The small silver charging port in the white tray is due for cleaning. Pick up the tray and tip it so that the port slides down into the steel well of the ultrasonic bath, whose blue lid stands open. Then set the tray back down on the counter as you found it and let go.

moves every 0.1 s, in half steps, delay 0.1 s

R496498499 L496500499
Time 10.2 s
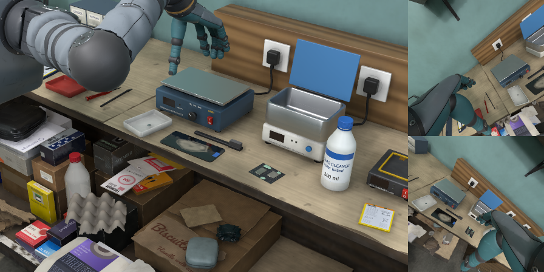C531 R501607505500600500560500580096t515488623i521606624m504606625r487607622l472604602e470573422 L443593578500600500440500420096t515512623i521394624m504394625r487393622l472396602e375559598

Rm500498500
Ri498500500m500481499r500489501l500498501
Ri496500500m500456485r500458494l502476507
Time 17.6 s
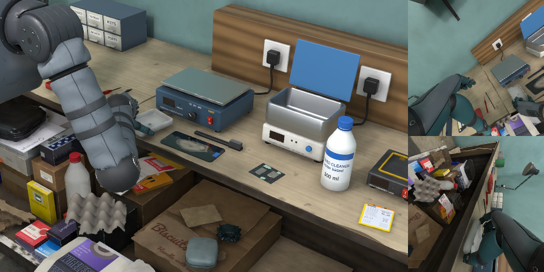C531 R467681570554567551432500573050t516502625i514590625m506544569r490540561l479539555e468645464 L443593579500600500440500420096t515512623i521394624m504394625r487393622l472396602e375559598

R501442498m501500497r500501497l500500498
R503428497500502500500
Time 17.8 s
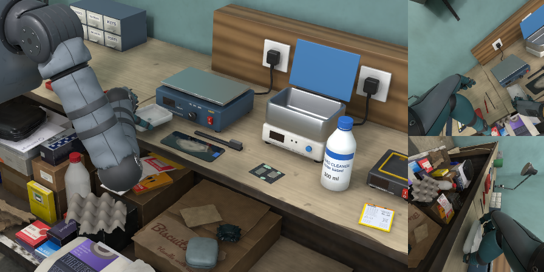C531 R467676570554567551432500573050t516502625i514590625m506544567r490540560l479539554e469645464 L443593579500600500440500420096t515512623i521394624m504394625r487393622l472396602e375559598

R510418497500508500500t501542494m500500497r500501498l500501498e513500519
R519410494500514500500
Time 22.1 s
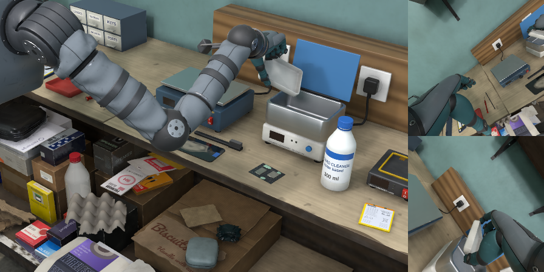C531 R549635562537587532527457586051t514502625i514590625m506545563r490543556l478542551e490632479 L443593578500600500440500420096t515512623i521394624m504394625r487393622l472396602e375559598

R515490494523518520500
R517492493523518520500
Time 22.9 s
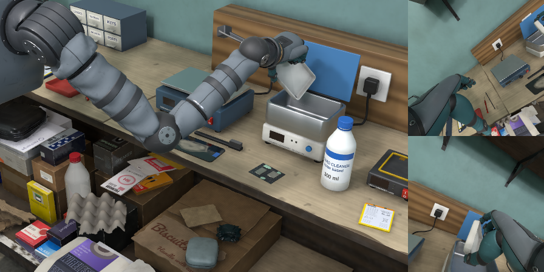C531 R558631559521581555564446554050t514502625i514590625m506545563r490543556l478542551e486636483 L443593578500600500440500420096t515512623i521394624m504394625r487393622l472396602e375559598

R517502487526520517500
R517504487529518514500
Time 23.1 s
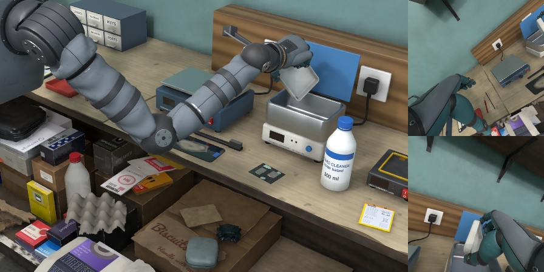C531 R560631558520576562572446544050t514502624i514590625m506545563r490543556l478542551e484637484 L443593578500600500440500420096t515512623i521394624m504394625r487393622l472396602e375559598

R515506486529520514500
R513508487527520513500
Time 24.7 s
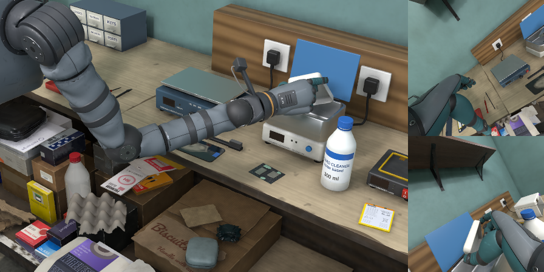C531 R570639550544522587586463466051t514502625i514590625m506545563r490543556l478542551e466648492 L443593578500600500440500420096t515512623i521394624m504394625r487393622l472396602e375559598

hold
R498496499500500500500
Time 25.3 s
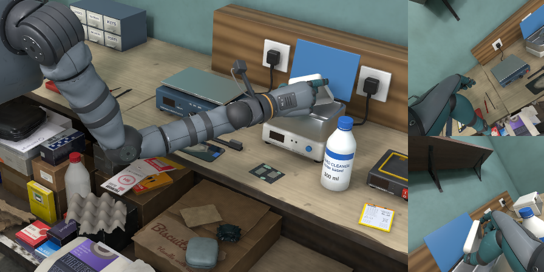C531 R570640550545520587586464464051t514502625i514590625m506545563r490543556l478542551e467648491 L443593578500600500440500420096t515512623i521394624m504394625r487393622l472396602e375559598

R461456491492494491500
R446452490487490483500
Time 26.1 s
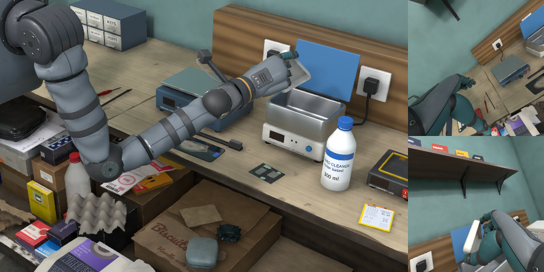C531 R550627549538529588577437488051t514502625i514590625m506545563r490543556l478542551e459651478 L443593578500600500440500420096t515512623i521394624m504394625r487393622l472396602e375559598

R446496509479482474500
R446500509479484476500
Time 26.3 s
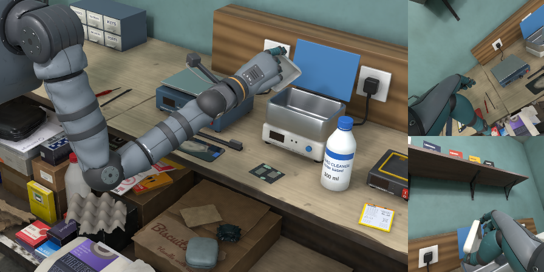C531 R544627549535533588570429498051t514502625i514590625m506545563r490543556l478542551e460650469 L443593578500600500440500420096t515512623i521394624m504394625r487393622l472396602e375559598

R446500511479484476500
R446502511479484474500
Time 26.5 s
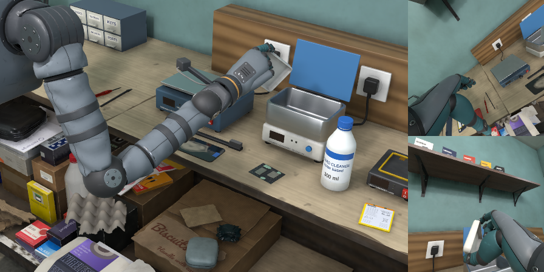C531 R538627550533537587563423509051t514502625i514590625m506545563r490543556l478542551e462647462 L443593578500600500440500420096t515512623i521394624m504394625r487393622l472396602e375559598

R446504511479484474500
R446504511479484474500
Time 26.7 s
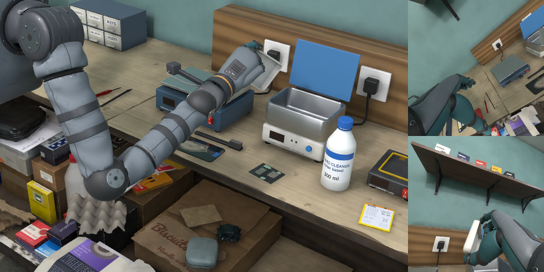C531 R532628551532541586554418519051t515502625i514590625m506545563r490543556l478542551e464644456 L443593578500600500440500420096t515512623i521394624m504394625r487393622l472396602e375559598

R447504514479484474500
R447506514479484476500
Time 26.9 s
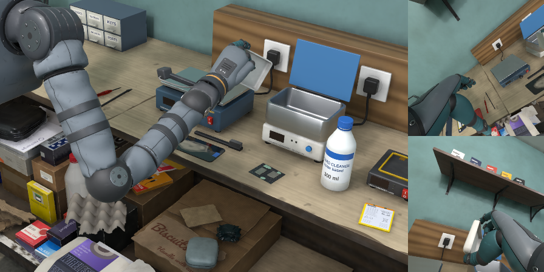C531 R526629553531544584544415529051t515502625i514590625m506545563r490543556l478542551e466641451 L443593578500600500440500420096t515512623i521394624m504394625r487393622l472396602e375559598

R447508514477484475500
R447510512479484474500
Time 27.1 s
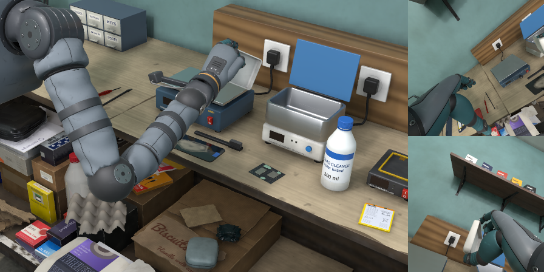C531 R521630554531548582534414538051t515502625i514590625m506545563r490543556l478542551e467638448 L443593578500600500440500420096t515512623i521394624m504394625r487393622l472396602e375559598

R447512512479484474500
R447514514479484476500
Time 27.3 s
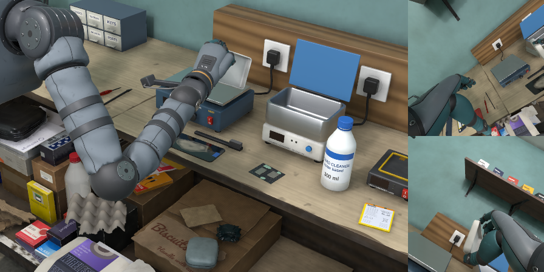C531 R515631555531552580523415547051t515502625i514590625m506545563r490543556l478542551e469636446 L443593578500600500440500420096t515512623i521394624m504394625r487393622l472396602e375559598

R449514514479484476500
R449514514479486476500
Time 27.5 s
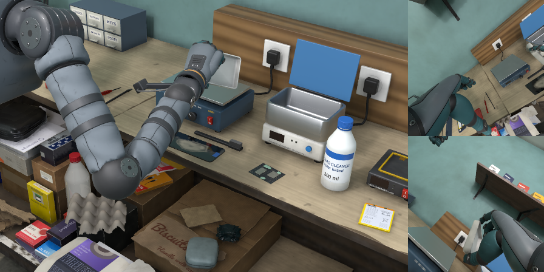C531 R510633557531556577511417555051t515502625i514590625m506545563r490543556l478542551e470634444 L443593578500600500440500420096t515512623i521394624m504394625r487393622l472396602e375559598

R449516514479486474500e506500506
R449516514479484474500e510498508
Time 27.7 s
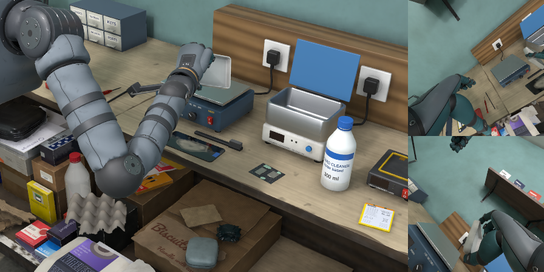C531 R504635558533559574500422562051t515502625i514590625m506545563r490543556l478542551e471634444 L443593578500600500440500420096t515512623i521394624m504394625r487393622l472396602e375559598

R449518514477484475500e513498511
R451522513477484475500e514500513
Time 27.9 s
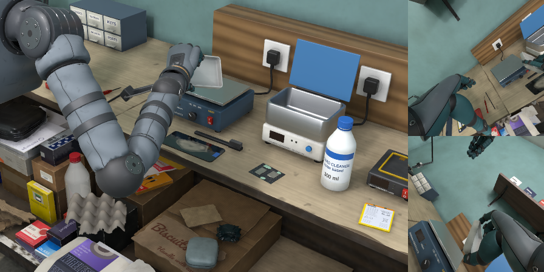C531 R499637560535561571489428568051t515502625i514590625m506545563r490543556l478542551e472634445 L443593578500600500440500420096t515512623i521394624m504394625r487393622l472396602e375559598

R453522514479484476500
R451524515479484476500
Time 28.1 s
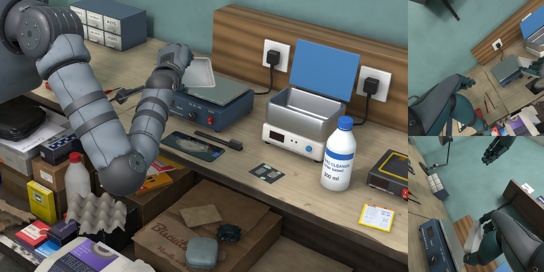C531 R494640561537564567478436573051t515502625i514590625m506545563r490543556l478542551e473634446 L443593578500600500440500420096t515512623i521394624m504394625r487393622l472396602e375559598

R453526514479484474500
R455528514479484474500
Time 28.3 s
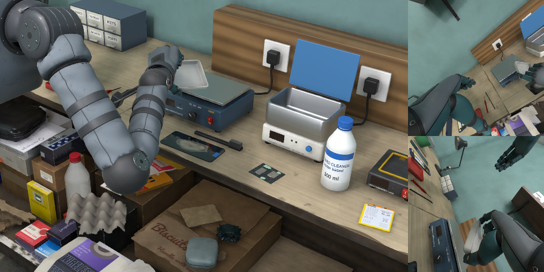C531 R489643563539566564467445577051t515502625i514590625m506545563r490543556l478542551e474635449 L443593578500600500440500420096t515512623i521394624m504394625r487393622l472396602e375559598

R456530512479484476500
R458532513479484476500
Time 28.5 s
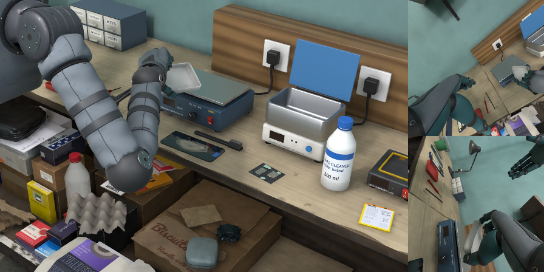C531 R484646564542567561457455579051t515502625i514590625m506545563r490543556l478542551e475636451 L443593578500600500440500420096t515512623i521394624m504394625r487393622l472396602e375559598

R460534512479484476500
R462536512479486476500
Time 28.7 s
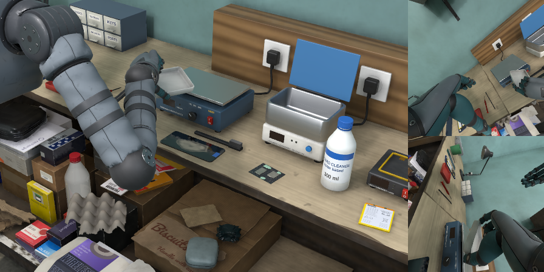C531 R479650566545568558449466579051t515502625i514590625m506545563r490543556l478542551e476637455 L443593578500600500440500420096t515512623i521394624m504394625r487393622l472396602e375559598

R464538511481486476500
R465544509482486479500
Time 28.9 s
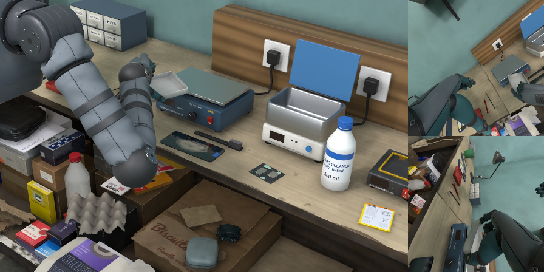C531 R476654567549568555442478578051t515502625i514590625m506545563r490543556l478542551e476638458 L443593578500600500440500420096t515512623i521394624m504394625r487393622l472396602e375559598

R468552508483488482500
R471558509486490485500
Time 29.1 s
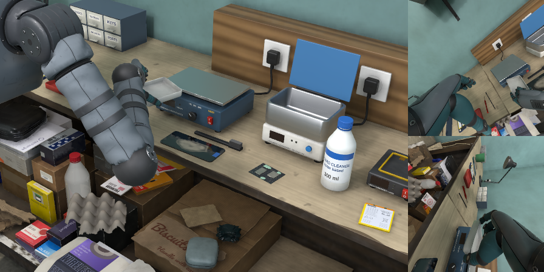C531 R472659568552567553436489576051t515502625i514590625m506545563r490543556l478542551e476640462 L443593579500600500440500420096t515512623i521394624m504394625r487393622l472396602e375559598

R478560507492494491500
R484558503497498497500
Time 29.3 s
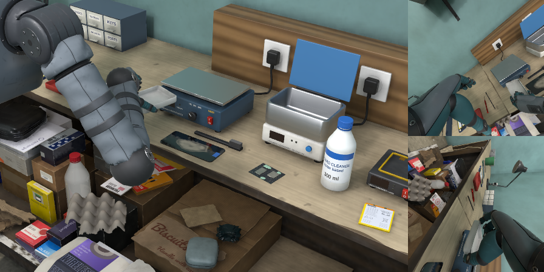C531 R469665569554567551433497574051t515502625i514590625m506545563r490543556l478542551e474642464 L443593578500600500440500420096t515512623i521394624m504394625r487393622l472396602e375559598

R487552500498498499500
R494544500
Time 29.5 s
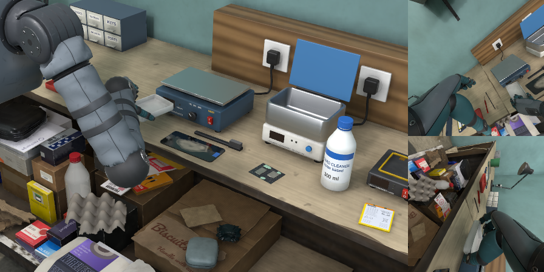C531 R468672570554567551432500573051t515502625i514590625m506545563r490543556l478542551e471644465 L443593579500600500440500420096t515512623i521394624m504394625r487393622l472396602e375559598

R496536499
R498530499
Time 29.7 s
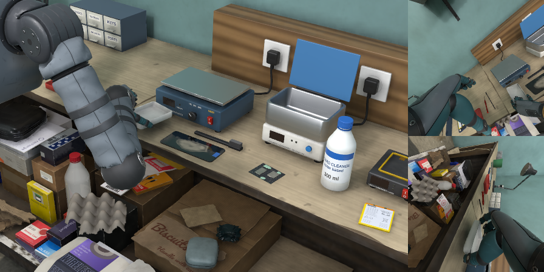C531 R467677570554567551432500573051t515502625i514590625m506545563r490543556l478542551e470644464 L443593578500600500440500420096t515512623i521394624m504394625r487393622l472396602e375559598

R498522499
R499514497
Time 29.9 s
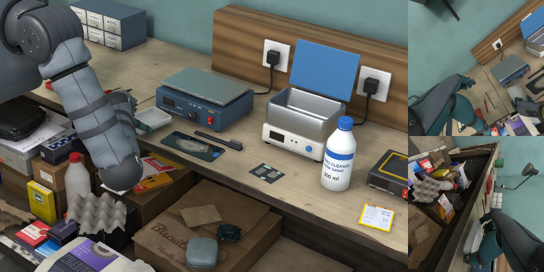C531 R467681570554567551432500573051t515502625i514590625m506545563r490543556l478542551e469645464 L443593578500600500440500420096t515512623i521394624m504394625r487393622l472396602e375559598

R499506497
hold
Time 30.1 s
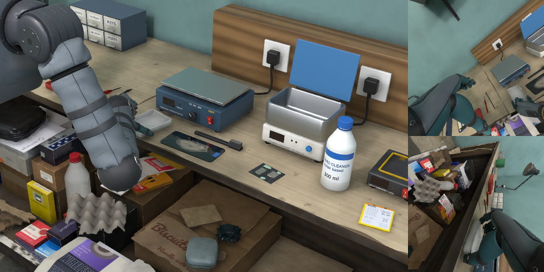C531 R467682570554567551432500573051t514502625i514590625m506545563r490543556l478542551e469645464 L443593579500600500440500420096t515512623i521394624m504394625r487393622l472396602e375559598

hold
Rt501532497i503468497
Rt500511500i501489500
Rt500499500i500501500
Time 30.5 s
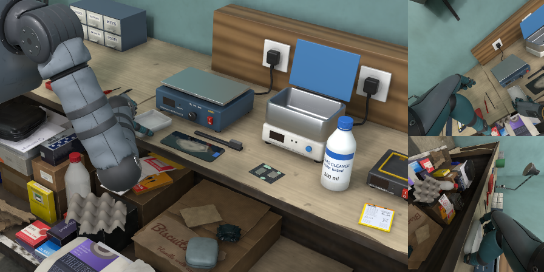C531 R467683570554567551432500573051t514502624i514590625m506545563r490543556l478542551e469645464 L443593579500600500440500420096t515512623i521394624m504394625r487393622l472396602e375559598

Rt500499500i500501500
Rt500498500i500501500
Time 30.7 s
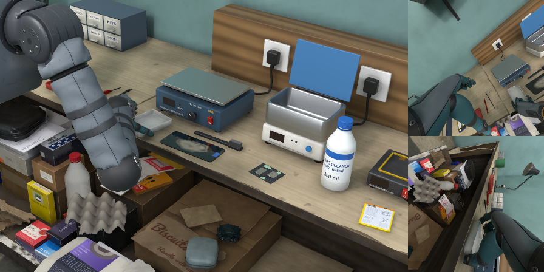C531 R467683570554567551432500573053t514500624i514592625m506545563r490543556l478542551e469645464 L443593579500600500440500420096t515512623i521394624m504394625r487393622l472396602e375559598

Ri500502500
Rt501495500i500506500m500500502r500499501l500499501
Rt502489499i501511499m500499506r500500503l500500503
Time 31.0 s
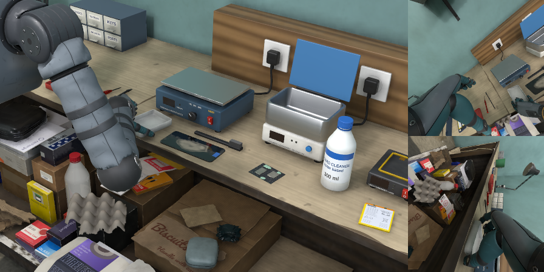C531 R467683570554567551432500573056t513499624i514594625m506545563r490543556l478542551e469645464 L443593579500600500440500420096t515512623i521394624m504394625r487393622l472396602e375559598

Rt502486497i501511498m500498507r500499504l501498505
Rt502489497i501507499m500499507r500497505l501499503
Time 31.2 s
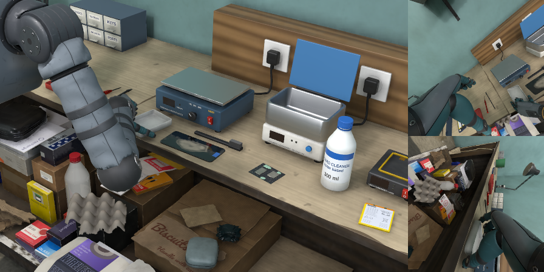C531 R467683570554567551432500573066t514491624i514601625m506544566r490543558l478541553e469645464 L443593579500600500440500420096t515512623i521394624m504394625r487393622l472396602e375559598

Rt502494498m500500506r500498506l501498505
Rt501500500
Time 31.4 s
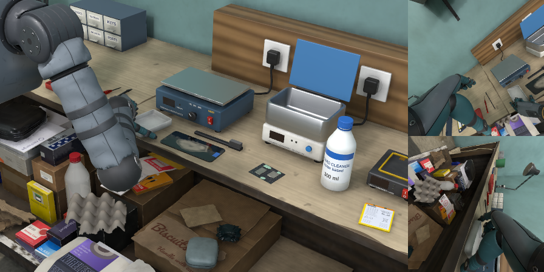C531 R467683570554567551432500573075t515485622i515606623m506543571r490541561l478540555e469645464 L443593579500600500440500420096t515512623i521394624m504394625r487393622l472396602e375559598

Rt500503501
R498500499m500500501r500500502l500500502
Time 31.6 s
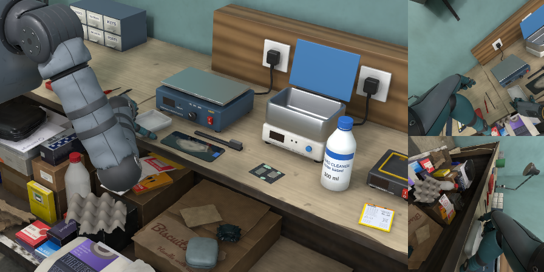C531 R467683570554567551432500573075t516485622i515606623m506543574r490541565l478539559e469645464 L443593579500600500440500420096t515512623i521394624m504394625r487393622l472396602e375559598

Rt499503501
Rt500502501
hold
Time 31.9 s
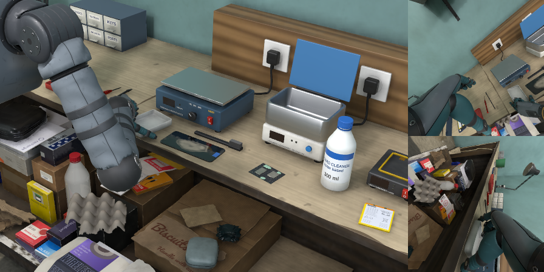C531 R467683570554567551432500573073t515487622i515606623m506543574r490540566l478539560e469645464 L443593578500600500440500420096t515512623i521394624m504394625r487393622l472396602e375559598

hold
hold
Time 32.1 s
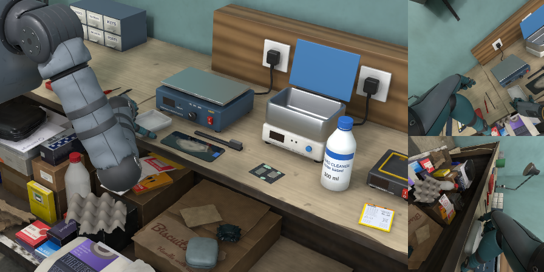C531 R467683570554567551432500573072t515487623i515606623m506543574r490540566l478539560e469645464 L443593579500600500440500420096t515512623i521394624m504394625r487393622l472396602e375559598

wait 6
Rt501501500
hold
hold
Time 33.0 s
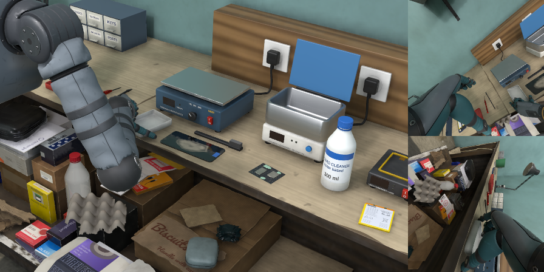C531 R467683570554567551432500573072t515488623i515606623m506543574r490540566l478539560e469645464 L443593579500600500440500420096t515512623i521394624m504394625r487393622l472396602e375559598

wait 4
Rt501500500
hold
hold
Rt502500499
Rt502501500
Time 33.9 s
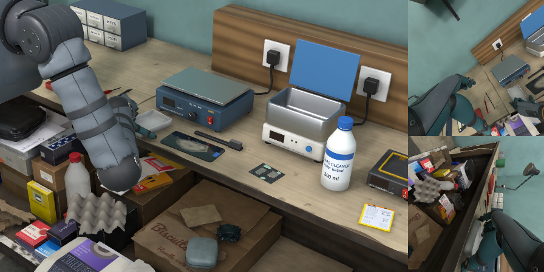C531 R467683570554567551432500573072t515488623i515606623m506543574r490540566l478539560e469645464 L443593579500600500440500420096t515512623i521394624m504394625r487393622l472396602e375559598

Rt502503500
Rt502505501
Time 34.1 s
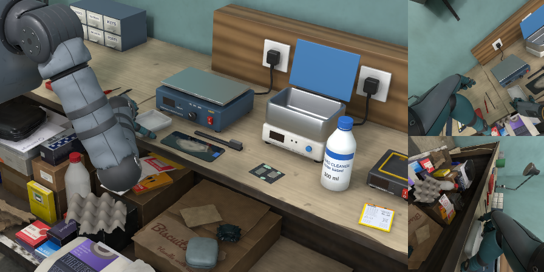C531 R467683570554567551432500573072t515488622i515606623m506543574r490540566l478539560e469645464 L443593578500600500440500420096t515512623i521394624m504394625r487393622l472396602e375559598

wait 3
Rt502502501
hold
hold
Rt503502501
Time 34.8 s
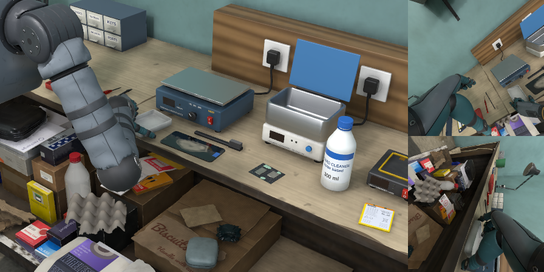C531 R467683570554567551432500573069t515491623i515606623m506543574r490540566l478539560e469645464 L443593579500600500440500420096t515512623i521394624m504394625r487393622l472396602e375559598

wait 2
Rt503501500
hold
R498498499
R498488499
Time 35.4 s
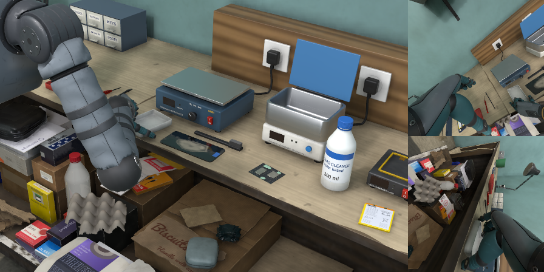C531 R467683570554567551432500573069t515491623i515606623m506543574r490540566l478539560e469645464 L443593579500600500440500420096t515512623i521394624m504394625r487393622l472396602e375559598

R498474499
R501454498t499498500
